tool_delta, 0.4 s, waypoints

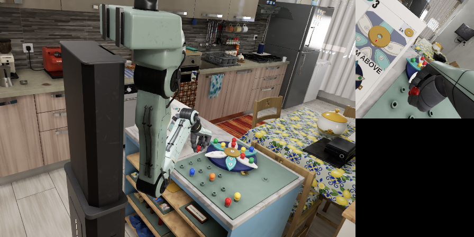R 182 700 1142, 3 100 3, 73 -4 68, 12, tips 20 38 148, 31 69 150, 9 70 150, -13 52 67. Base. Camera 812, 5 43 90, 99 -11 0

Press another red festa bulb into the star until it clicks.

R480578503499502450488t502517494i498491496m500493497r500499500 B500500500
